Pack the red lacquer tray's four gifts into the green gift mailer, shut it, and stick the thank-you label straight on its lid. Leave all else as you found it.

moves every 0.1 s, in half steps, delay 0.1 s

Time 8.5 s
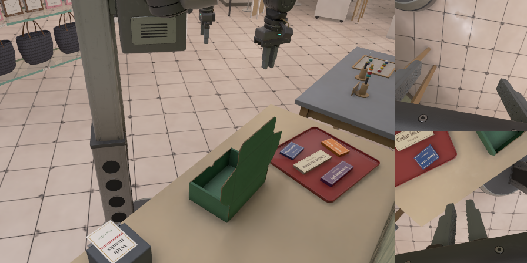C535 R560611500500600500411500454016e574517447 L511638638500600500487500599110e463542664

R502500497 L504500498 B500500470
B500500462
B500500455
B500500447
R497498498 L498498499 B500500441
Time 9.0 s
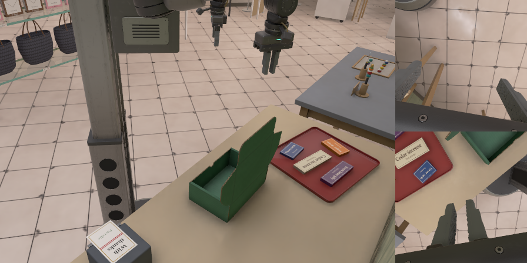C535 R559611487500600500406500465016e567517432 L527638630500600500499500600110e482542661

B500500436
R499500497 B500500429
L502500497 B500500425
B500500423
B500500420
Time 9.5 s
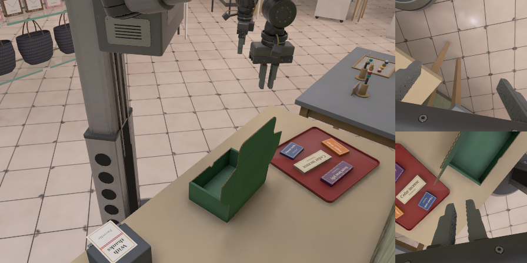C535 R551611461500600500401500489016e545517405 L556638607500600500524500597110e521542648

B500500418
B500500418
B500500417
B500500419
B500500422
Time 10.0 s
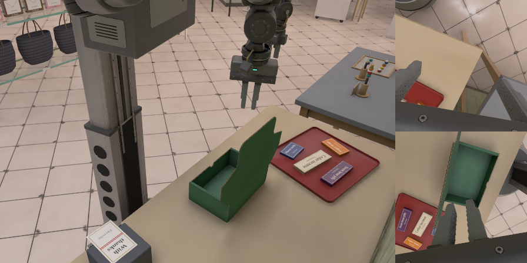C535 R534611432500600500402500520016e512517381 L583637570500600500552500585110e562542620

B500500425
B500500428
B500500435
B500500440
L499500502 B500500447
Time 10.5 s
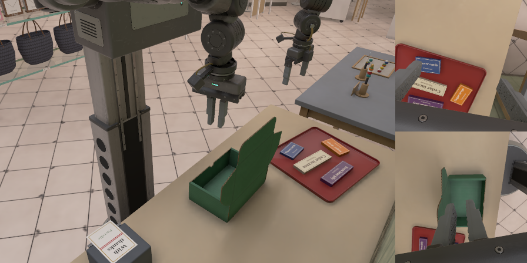C535 R511611412500600500411500546016e476517369 L597637531500600500574500568110e590542585

B500500454
L501500503 B500500462
R501500503 B500500470
L501500503 B500500479
L501500503 B500500488
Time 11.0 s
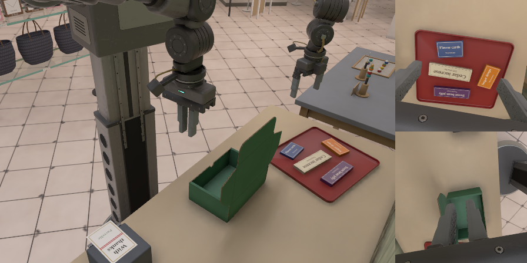C535 R496611403500600500420500560016e454517367 L599637507500600500584500555110e602542561

R503498502 L499500504
hold
R502500501
hold
hold
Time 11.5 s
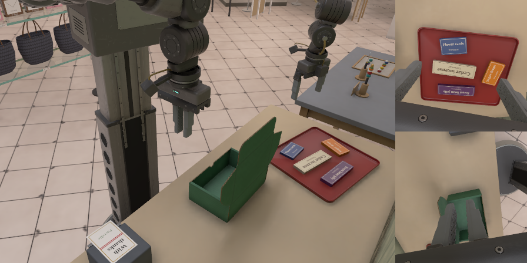C535 R494611403500600500421500562016e452517367 L599637504500600500585500553110e603542559

hold
L502506494500508500494
L507516490500520500482
L511526483500532500500
L513534477500544500464
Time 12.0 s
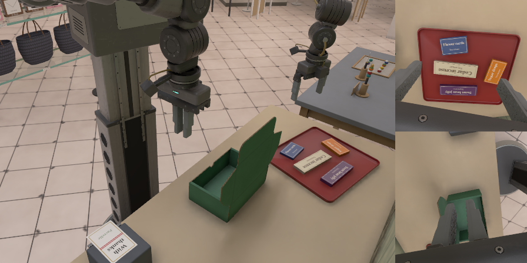C535 R494611403500600500421500562016e452517367 L600639503500600500588500547110e604543557

L515544469500556500500
L519552464500564500500
L523556462500570500500
L523556462500570500500e510520442
L520554463500570500500e508516441
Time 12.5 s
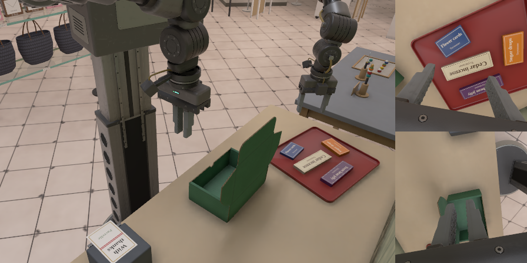C535 R494611403500600500421500562016e452517367 L605651495500600500600500498074e606548546

L521554461498572499500e505520441
L521554461498572499500e502524442
L520552466500566500500
L518544469498558499500
L514538476498548499500
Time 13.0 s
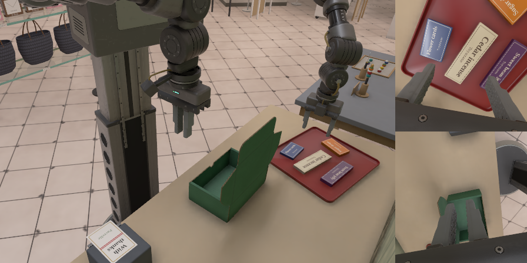C535 R494611403500600500421500562016e452517367 L610665486499600500580501440074e608553530

L509528482498536499500e495524478
L506518487500524500500e496520488
L503508495501512498500
hold
hold
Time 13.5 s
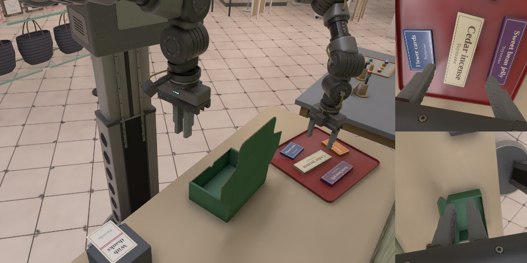C535 R494611403500600500421500562016e452518367 L613672481500600500559500419074e607559524

hold
L500522500
L502548501
L501576503
L501586503
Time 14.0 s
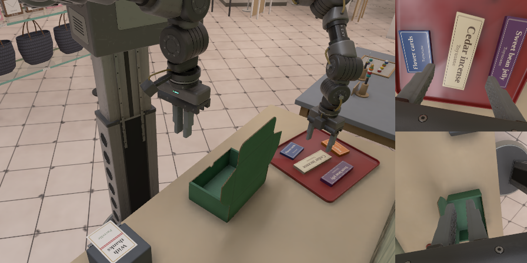C535 R494611403500600500421500562016e452518367 L613677481500600500559500419074e606562522

L499580502
L500560500
L498544499
L500532500
L500518500
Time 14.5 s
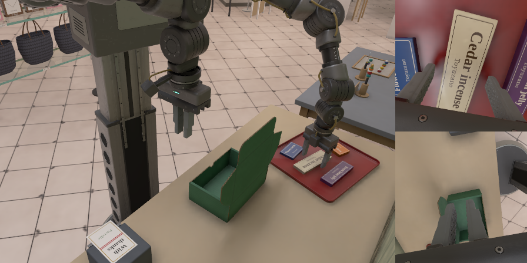C535 R494611403500600500421500562016e452517367 L613695482500600501559500419074e602575516

L500506500
hold
hold
L500502500500500500460
L500502500500500500460
L500502500500500500460
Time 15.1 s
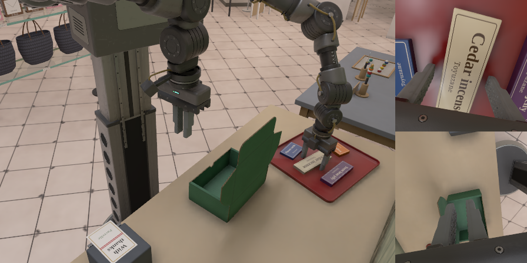C535 R494611403500600500421500562016e452518367 L613697482500600500559500419074e601576515

L500502500500500500460
L500502500500500500490
L500502500500500500490
L500500500500500500490
L500486500
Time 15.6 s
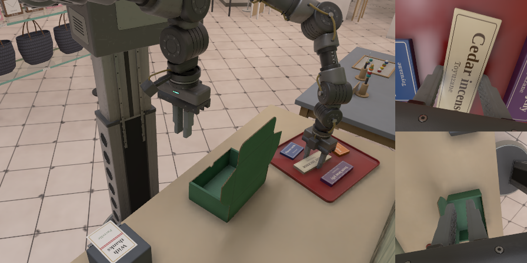C535 R494611403500600500421500562016e452518367 L613697482500600500559500419050e601576515

L500468500
L500444500e518454517
L500430500
L500432500
L497448501
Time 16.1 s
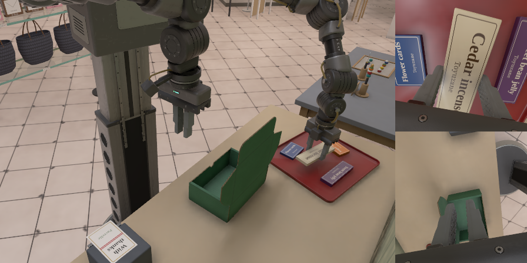C535 R494611403500600500421500562016e452517367 L613685481500600500559500419050e604568519

L500468500
hold
hold
hold
hold
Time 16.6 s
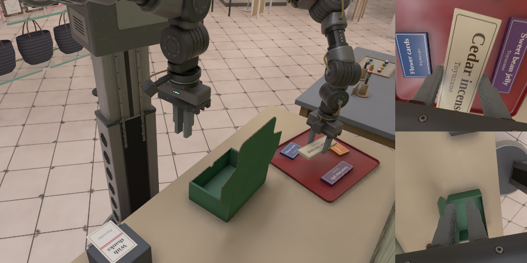C535 R494611403500600500421500562016e452517367 L613680482500600500559500419050e606563522

L473496508500498500500
L443492517500496500500
L415488528500494500500
L399486534500492500500e501496534
L391486534499492502500e501498524
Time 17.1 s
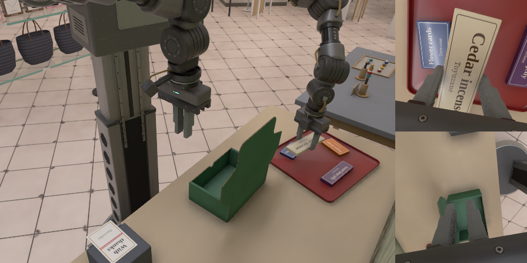C535 R494611403500600500421500562016e452517367 L600678486500600500561500421050e606563526

L390486533499492502500
L388486524500492500500
L387488514500490500500
L391490488502490501500
L398492459502490501500e485532406
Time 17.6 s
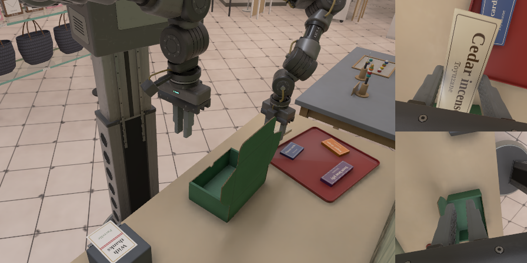C535 R494611403500600500421500562016e452517367 L571674492501600500568499426050e605565529

L408496432502492501500e478530380
L419500416500492500500e468528371
L425500410500492500500e459524373
L426498408500492500500e450520376
L428498409500492500500e445518387
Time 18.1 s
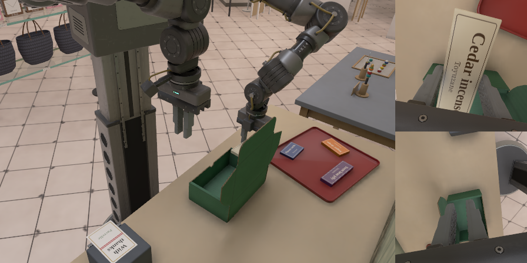C535 R494611402500600500421500562016e452517367 L549674473500600500573500432050e598573500

L428500409500490500500e436518393
L428502409500490500500e435514402
L430512413500492500500e432516414
L449544435e440534449
L469578463500498500500e452554482
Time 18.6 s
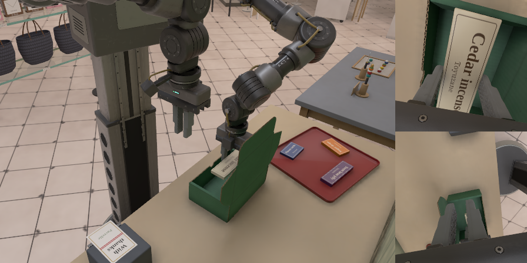C535 R494611402500600500421500562016e452517367 L531676450500600501578500438050e582578473

L488592485497498501500e466558504
L499584497
L503564502
L503542502
L502520501
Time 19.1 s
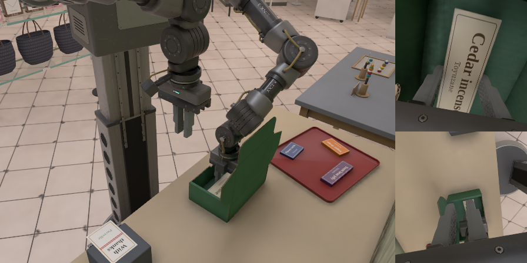C535 R495611403500600500421500562016e452517367 L529695446500600500579500439050e573590472

L499508502500500500516
hold
hold
hold
hold
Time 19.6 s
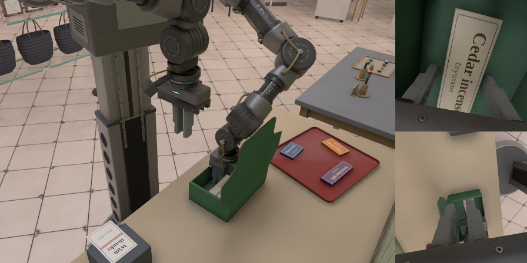C535 R494611403500600500421500562016e452517367 L528697446500600500579500438066e572592473

hold
L502474501
L502444501
L503416499e526448486
L506404506e529440485
L523418530e544446510
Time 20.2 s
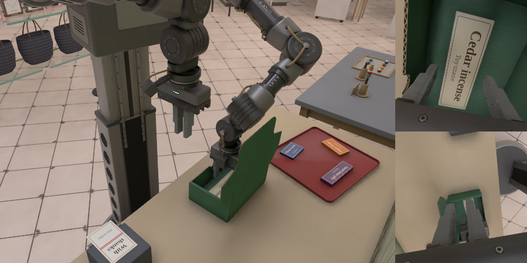C535 R494611403500600500421500562016e452517367 L529687447500600500579500438066e576586472

L544442557
L563470580
L570490587
L572498591
L570498590e554480603
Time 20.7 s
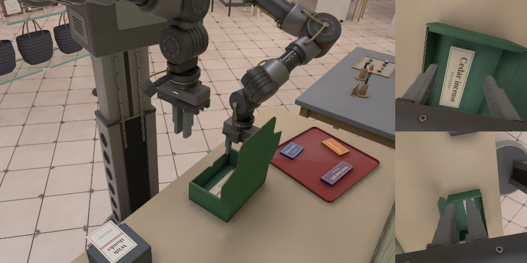C535 R494611402500600500421500562016e452517367 L540674461500600500579500438066e590577484

L573498586
L577498579
L586498559500502500500
L598498533501506498500
L608498504501508498500
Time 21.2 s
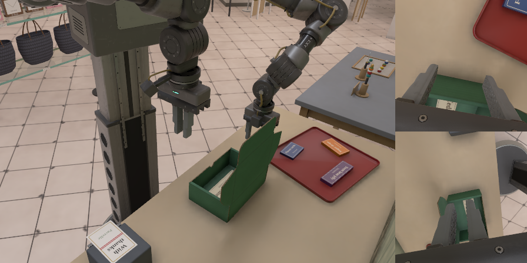C535 R494611403500600500421500562016e452517367 L560674482500600500578500438066e602571513

L609498481500508500500e513464528
L608498471500508500500
L609496469500508500500
L608496471500508500500
L610498472500508500500
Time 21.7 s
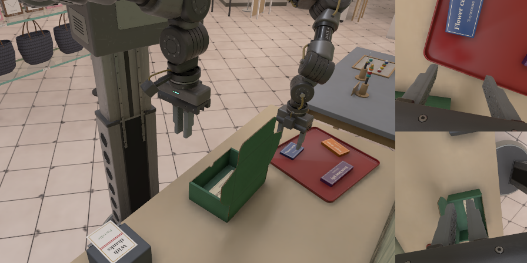C535 R494611402500600500421500562016e452517367 L588673478500600500574500432066e606563521

L607498472500508500500
L608498471499508497500
L605496468499508497500e496494455
L601496471501508498500
L584496474498506499500
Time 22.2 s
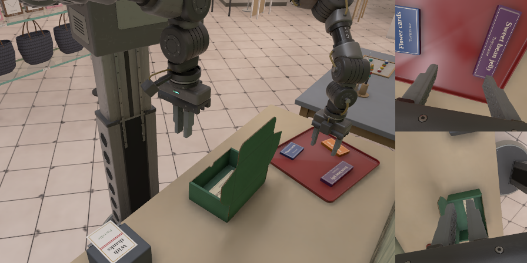C535 R494611403500600500421500562016e452517367 L616673471500600500568500427066e605561514

L561498483498504499500
L533500493
hold
hold
hold
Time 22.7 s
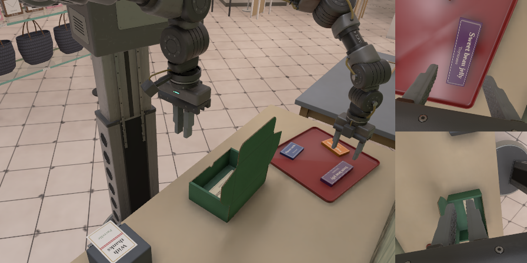C535 R494611403500600500421500562016e452517367 L630672467500600500566500425066e604562506

hold
hold
L501524498
L501550498
L501574496
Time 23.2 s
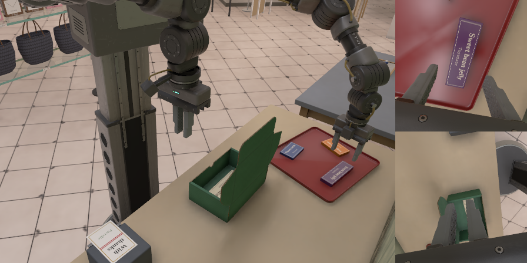C535 R494611403500600500421500562016e452517367 L630675467500600500566500425066e603563506

L502586494
L501578496
L500560500
L500544500
L500532500
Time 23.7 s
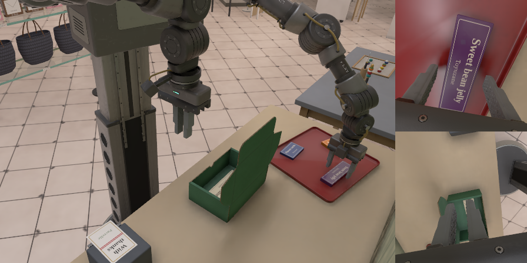C535 R494611402500600500421500562016e452517367 L630694466500600500566500425066e594580496

L500518500
hold
L500502500500500500460
L500502500500500500460
L500502500500500500460
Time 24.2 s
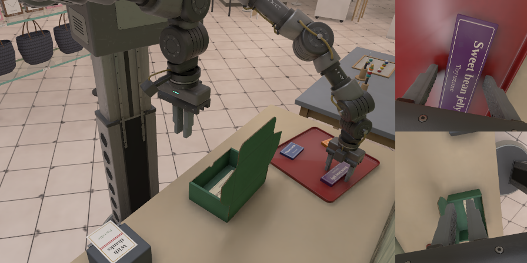C535 R494611403500600500421500562016e452517367 L630697466500600500566500425059e590586493

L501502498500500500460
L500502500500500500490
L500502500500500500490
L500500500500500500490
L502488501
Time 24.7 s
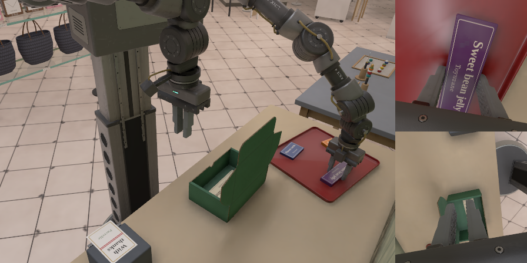C535 R494611403500600500421500562016e452517367 L630697466500600500566500425044e590586493

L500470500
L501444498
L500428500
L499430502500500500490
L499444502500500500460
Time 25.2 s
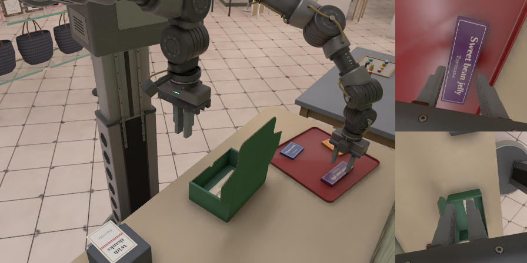C535 R494611403500600500421500562016e452517367 L631685466500600500566500425042e597575499

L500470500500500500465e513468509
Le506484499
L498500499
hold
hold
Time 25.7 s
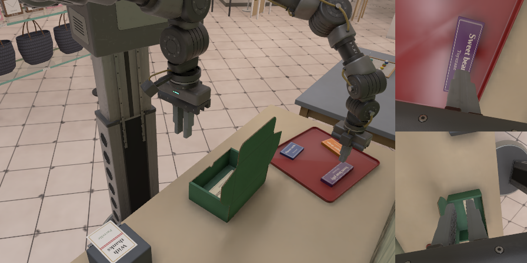C535 R494611402500600500421500562016e452518367 L630680466501600500566500425000e601568502

L499484502500500500535
L500468500500500500540
L500462500500500500540
L500466500500500500540
L500478500500500500540
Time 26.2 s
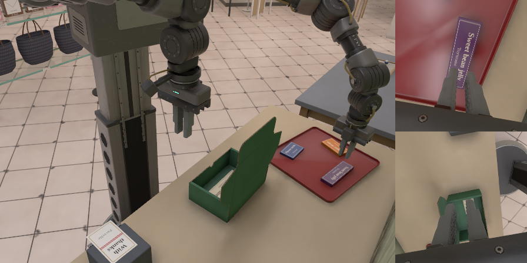C535 R494611403500600500421500562016e452517367 L630674466501600500566499425020e603564505

L500490500500500500540
hold
hold
hold
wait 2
L500524500
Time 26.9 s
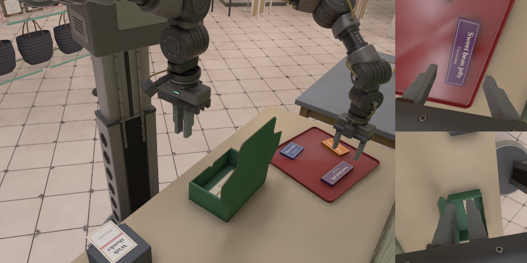C535 R494611403500600500421500562016e452517367 L630672466501600500566499425067e604562506

L500550500
L498576499
L499586497500500500500
L498580499
L500560500500500500500
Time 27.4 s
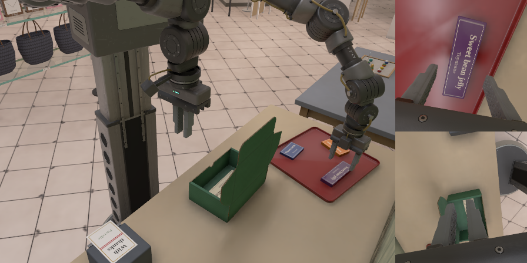C535 R494611403500600500421500562016e452517367 L630686466500600500566500425067e598574500

L500544500
L500532500
L500518500
hold
hold
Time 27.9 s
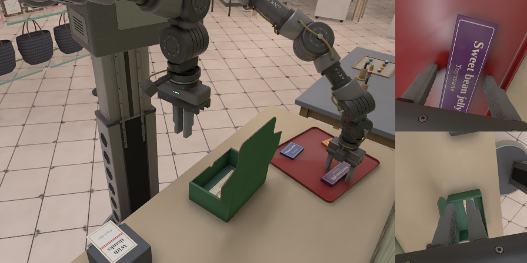C535 R494611403500600500421500562016e452517367 L630697466500600500566500425067e590586493

hold
L500500500500500500460
L500500500500500500460
L500500500500500500460
L500500500500500500460
L500500500500500500460
L500500500500500500490
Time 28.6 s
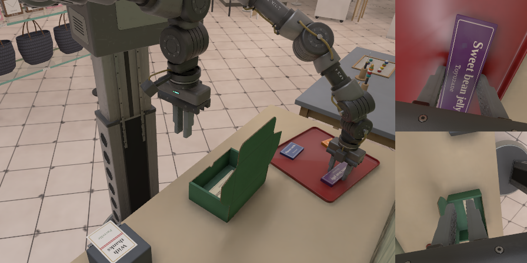C535 R494611403500600500421500562016e452518367 L630697466500600500566500425045e590586493

L500494500500500500490
L500478500500500500490
L500456500
L499434502
L499426502
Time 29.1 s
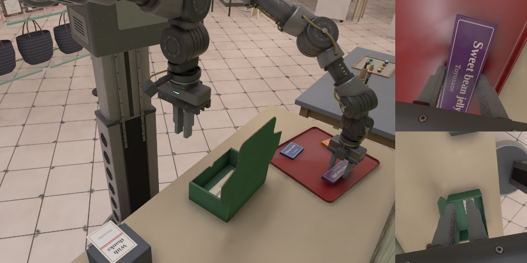C535 R494611402500600500421500562016e452517367 L630693466500600500566500425044e594581496

L499434502e533440526
L499456502e519458515
L500480500
hold
hold
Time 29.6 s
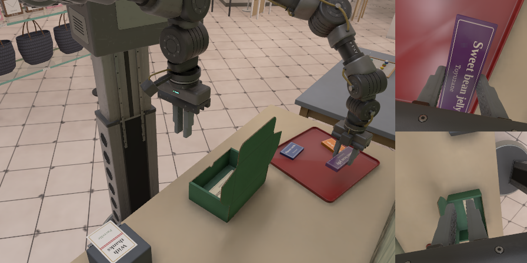C535 R494611403500600500421500562016e452517367 L630679466500600500566500425044e601568502

hold
L470498509
L440494518500498500500
L414492529500496500500
L396490534499496502500
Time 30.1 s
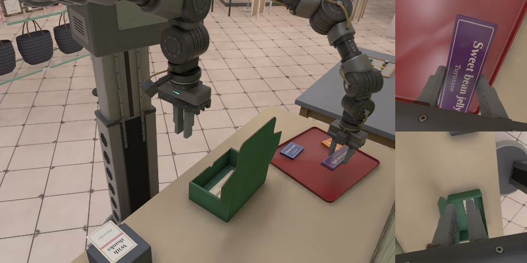C535 R494611402500600500421500562016e452517367 L625679468500600500566500425044e603567507

L386490538499496502500
L389490534499494502500e507492543
L387492533502494501500e504496527
L387490533502496501500e501504520
L386492535502496501500e499510516
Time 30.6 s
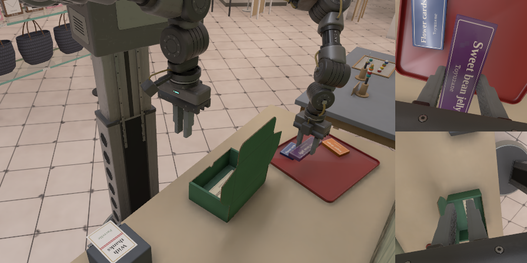C535 R494611403500600500421500562016e452518367 L597677477501600500570499428044e605564520

L388490536499496502500e496514507
L385492532499496502500
L383492526502494501500
L385492503502494501500
L388494477500494500500
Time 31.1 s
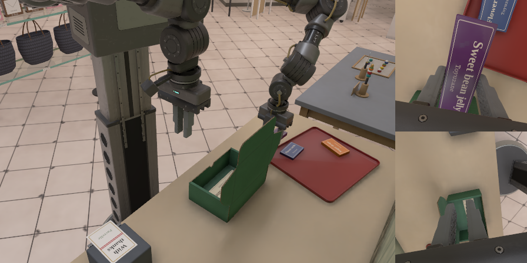C535 R494611403500600500421500562016e452518367 L567675485500600500573500432044e604569520

L401494447500494500500e463532385
L413496426502494501500e453524371
L426498408e448516372
L435500402500496500500e443512386
L439498400500494500500e440508395
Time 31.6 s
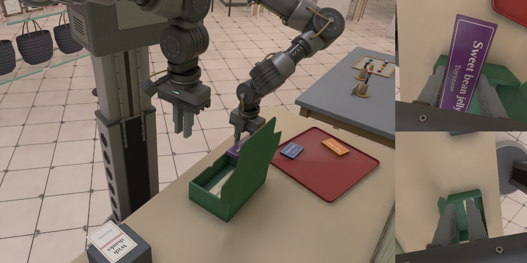C535 R494611402500600500421500562016e452518367 L543674471500600500576500435044e594577492

L441502401e436508408
L451530418500496500500e439524433
L463558437e444540461
L479578467e457550489
L495578489e472546506
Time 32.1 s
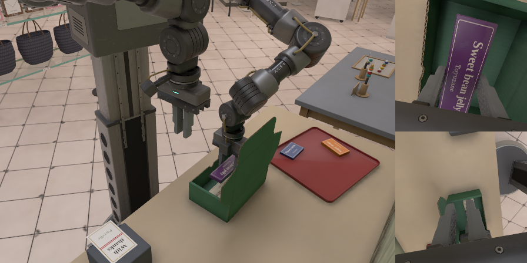C535 R494611402500600500421500562016e452518367 L529680448500600501579501438044e578582471

L502566501
L502544504
L501520503
L500508500498498499515
hold
